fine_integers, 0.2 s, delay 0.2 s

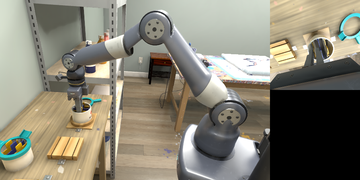R 631 75 86, 0 0 -100, 35 -94 0, 10. Camera 194 591 536, 29 -83 -47, -93 -36 6
63073,7456,8566,30911,5561,-23,990

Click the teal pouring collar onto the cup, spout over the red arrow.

63037,7366,10527,30923,5559,-20,995
